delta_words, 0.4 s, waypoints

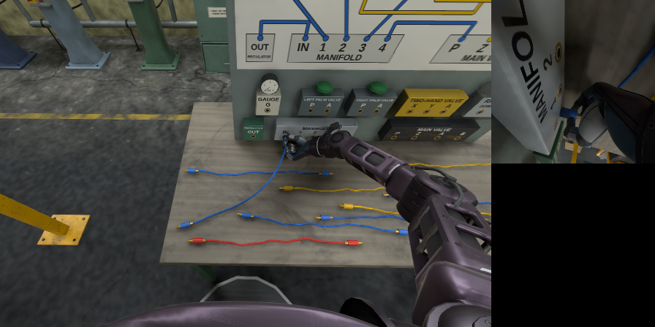R 129 576 482, -81 3 58, -5 99 -11, 3, tips 13 27 91, 15 50 92, 5 37 55, -8 35 48, -18 34 44. Base. Head 2 56. Camera 1446, 0 83 56, 100 0 0

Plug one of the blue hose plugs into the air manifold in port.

R right 2 near 2 tipaway 0 open 15t501490501i499511499m500500507r500500508l500500503 B500501500
